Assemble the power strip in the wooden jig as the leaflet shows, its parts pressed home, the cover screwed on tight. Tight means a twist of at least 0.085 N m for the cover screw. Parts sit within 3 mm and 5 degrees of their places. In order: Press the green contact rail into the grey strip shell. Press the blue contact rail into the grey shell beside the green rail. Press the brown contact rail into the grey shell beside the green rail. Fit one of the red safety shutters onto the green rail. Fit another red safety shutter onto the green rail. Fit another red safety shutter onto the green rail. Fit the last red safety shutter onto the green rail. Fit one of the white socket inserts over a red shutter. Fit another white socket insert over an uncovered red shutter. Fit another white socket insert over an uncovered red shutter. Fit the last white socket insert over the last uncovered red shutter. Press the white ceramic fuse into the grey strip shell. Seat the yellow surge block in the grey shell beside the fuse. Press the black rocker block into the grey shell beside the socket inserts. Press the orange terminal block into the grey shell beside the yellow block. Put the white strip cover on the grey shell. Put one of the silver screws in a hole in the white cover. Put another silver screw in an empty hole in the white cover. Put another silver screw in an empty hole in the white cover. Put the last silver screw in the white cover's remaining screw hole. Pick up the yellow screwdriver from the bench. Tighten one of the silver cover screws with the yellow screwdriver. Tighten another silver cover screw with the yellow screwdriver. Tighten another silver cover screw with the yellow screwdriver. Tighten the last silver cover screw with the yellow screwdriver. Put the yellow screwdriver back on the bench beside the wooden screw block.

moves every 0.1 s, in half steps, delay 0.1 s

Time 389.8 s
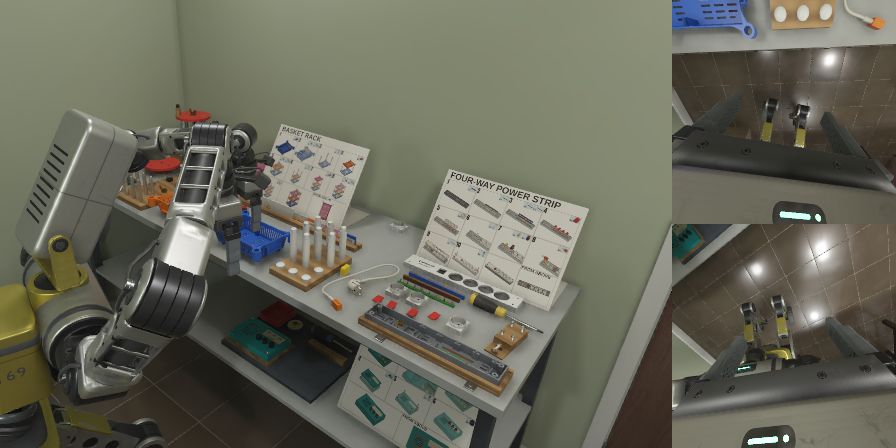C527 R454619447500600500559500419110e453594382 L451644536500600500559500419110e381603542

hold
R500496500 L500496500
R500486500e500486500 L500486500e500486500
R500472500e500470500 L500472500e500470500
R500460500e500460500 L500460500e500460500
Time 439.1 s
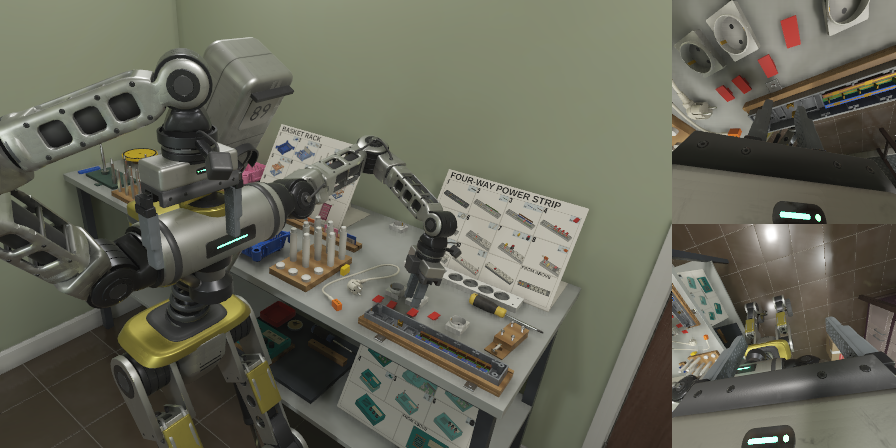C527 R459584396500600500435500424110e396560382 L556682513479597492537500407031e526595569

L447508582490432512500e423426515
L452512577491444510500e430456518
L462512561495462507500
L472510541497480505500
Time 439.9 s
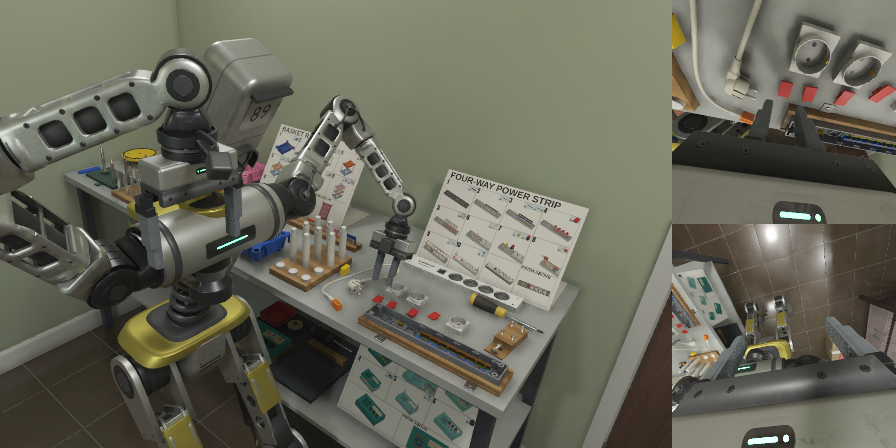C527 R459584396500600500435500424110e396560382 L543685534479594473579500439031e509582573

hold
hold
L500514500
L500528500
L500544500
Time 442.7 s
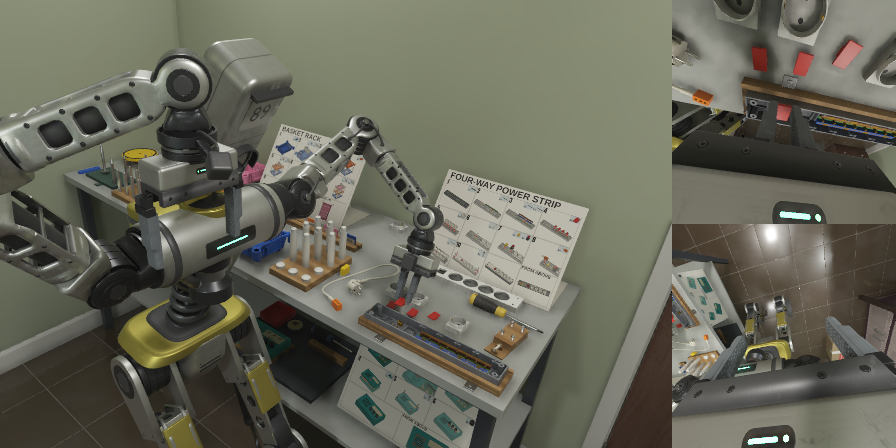C527 R459584396500600500435500424110e396560382 L557683508478594474578501438019e527601569

L546508421
L539512433
L528512451
L519510466
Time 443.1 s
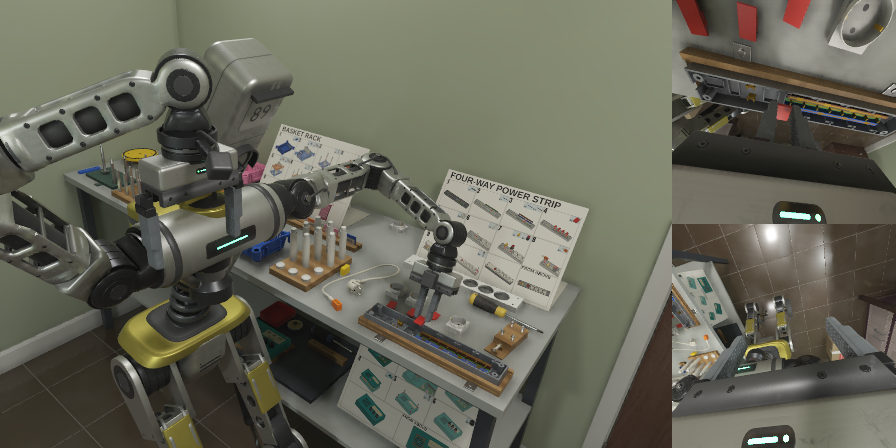C527 R459584396500600500435500424110e396560382 L566685492478594474578500437019e536625563

L510506484
hold
L498502500
hold
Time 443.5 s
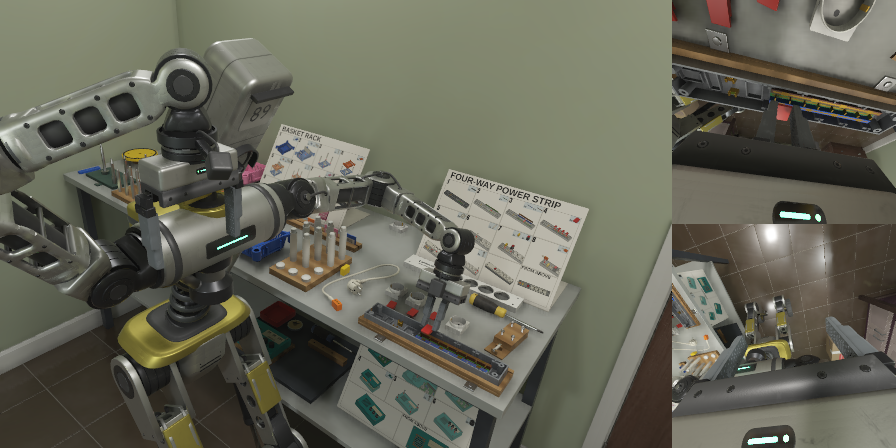C527 R459584396500600500435500424110e396560382 L568686489479594474578500437019e537628562

hold
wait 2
L500502500
L501506504
L501508504498500500500
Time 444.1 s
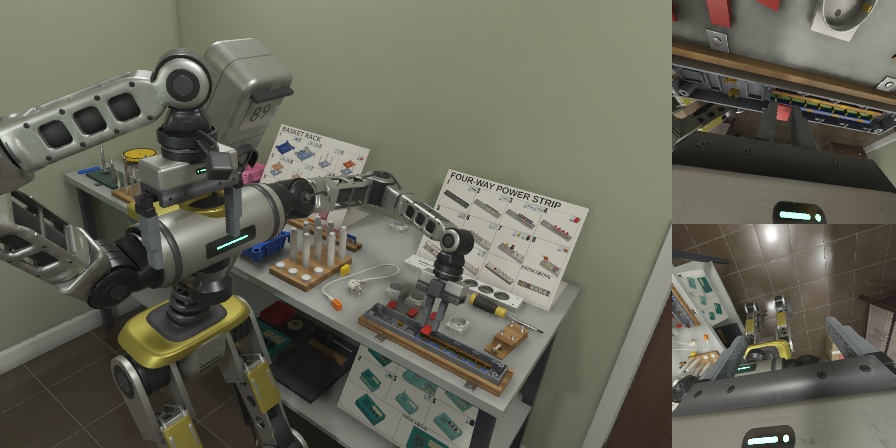C527 R459584396500600500435500424110e396560382 L568687490479594474578500437019e537628562

L500508502
L500510500
L500510500
L500510500
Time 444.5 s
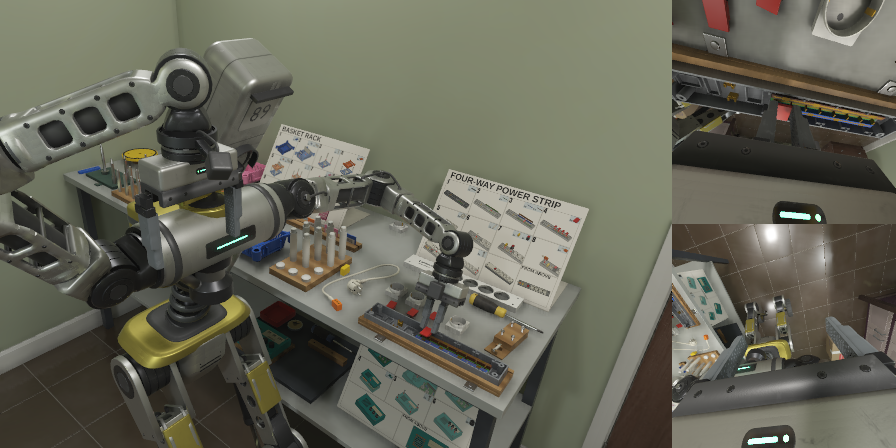C527 R459584396500600500435500424110e396560382 L568689490479594473578500437019e537628562

L500510500
L500510500
L500510500
L500510500
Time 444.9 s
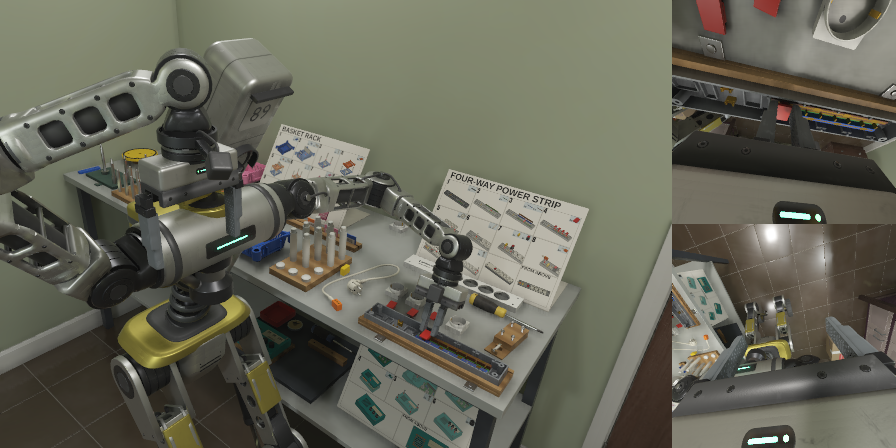C527 R459584396500600500435500424110e396560382 L568691490479594473578500437019e537629562

L500510500
L500508500
hold
L500500500
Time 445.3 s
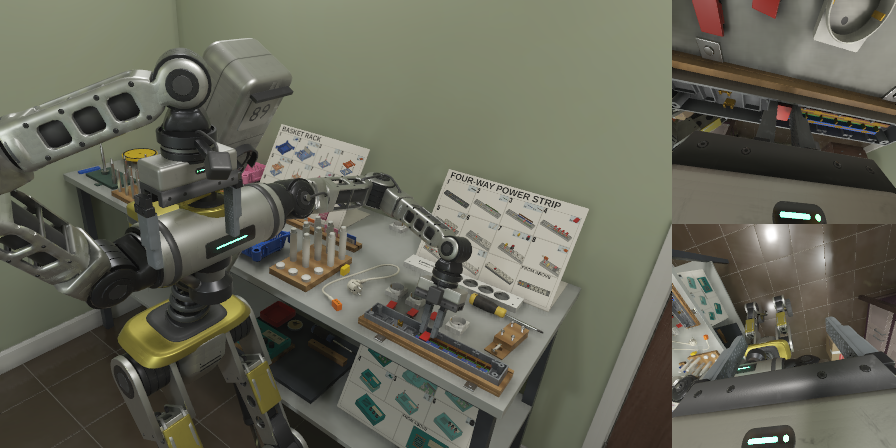C527 R459584396500600500435500424110e396560382 L568692490479594473578500437019e537629562

hold
hold
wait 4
L500502500
hold
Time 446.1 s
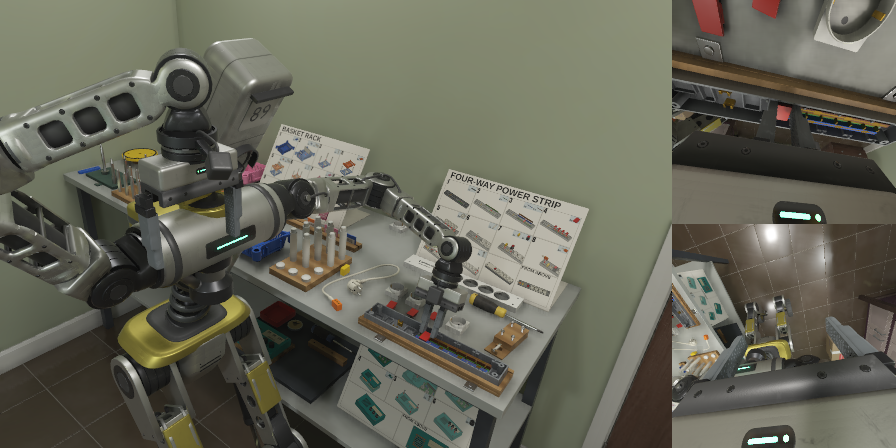C527 R459584396500600500435500424110e396560382 L568692490479594473578500437019e537629562

L500504500
hold
hold
L500502500
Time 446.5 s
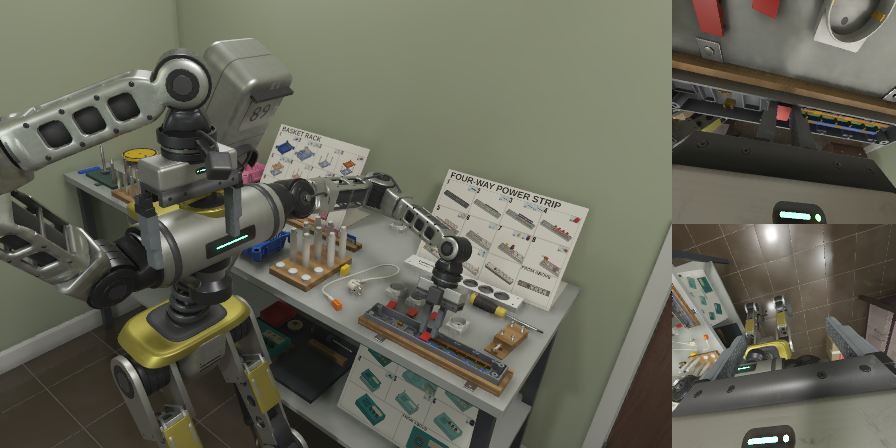C527 R459584396500600500435500424110e396560382 L568692490479594473578500437019e537629562

L500502500500500500510
L500502500500500500507
hold
hold
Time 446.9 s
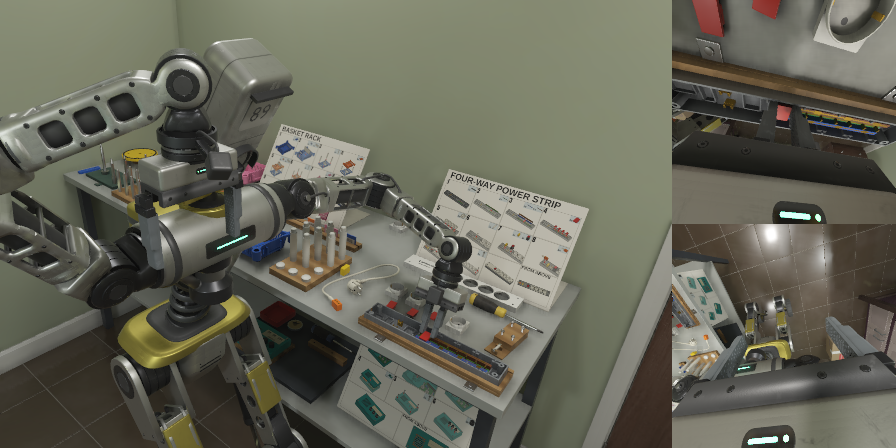C527 R459584396500600500435500424110e396560382 L568692490479594473578500437019e537629562

hold
hold
hold
hold
L500486500
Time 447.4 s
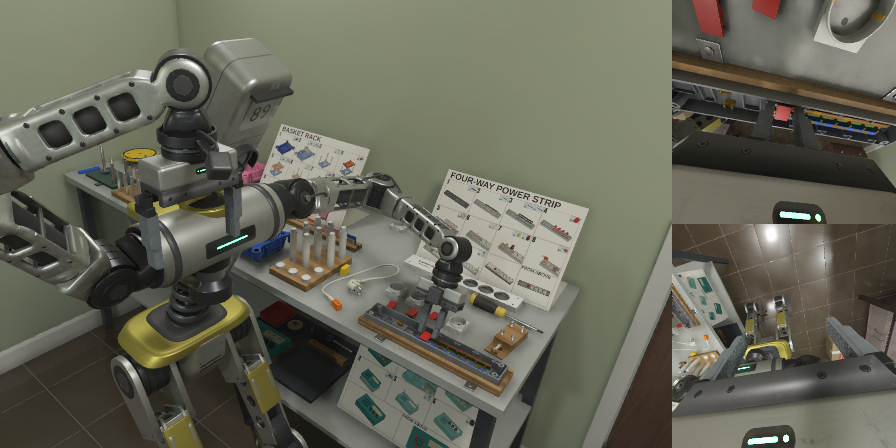C527 R459584396500600500435500424110e396560382 L568692490479594473578500437026e537629562

L498468502500498500508
L492452515
L483448533500496500500
L472458560500494500500e463380535
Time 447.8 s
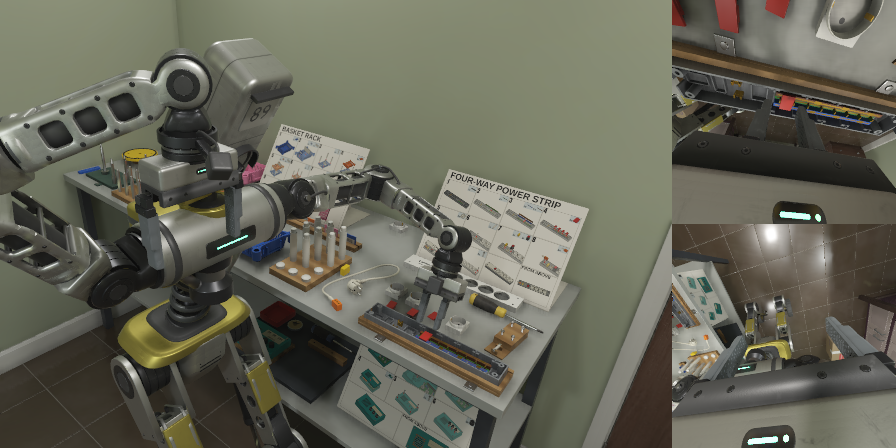C527 R459584396500600500435500424110e396560382 L566683494480594473579500439034e534619565

L463472581500492502500
L459488594500488502500
L455502597500488500500
L458512590500492500500
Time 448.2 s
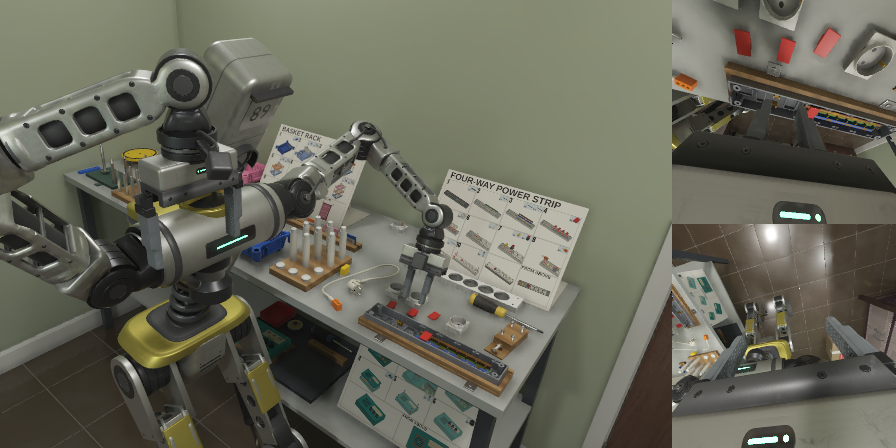C527 R459584396500600500435500424110e396560382 L558680513482594471584500445034e522592571

L461520582500494502500
L472522560500496502500
L482518538
L491512520
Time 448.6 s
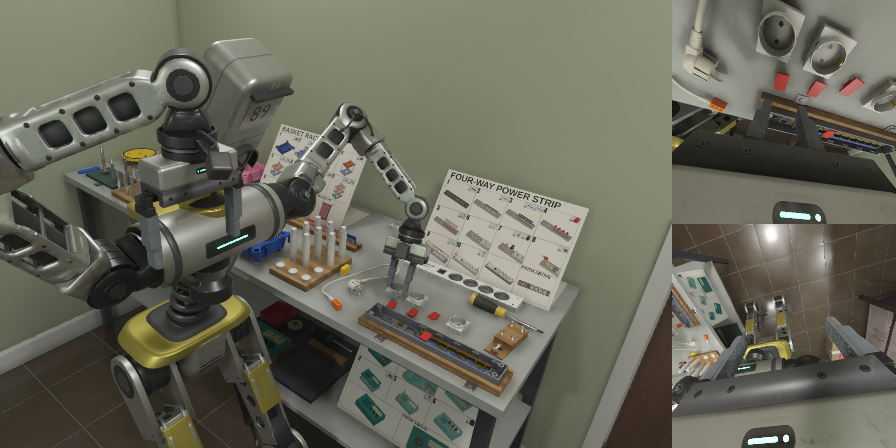C527 R459584396500600500435500424110e396560382 L551684526482594471585500448034e514587572

hold
hold
hold
hold
L500514500
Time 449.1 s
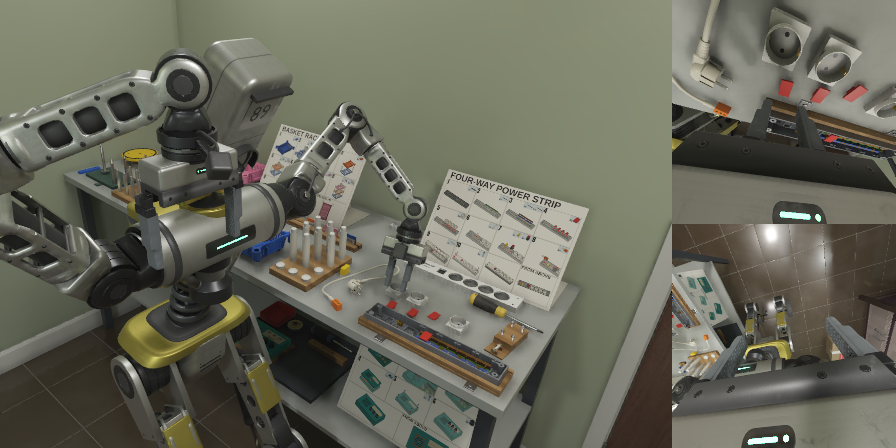C527 R459584396500600500435500424110e396560382 L551685527482594471585500448034e514587572

L500528502
L501542504
L501550504
L500542502500502498500
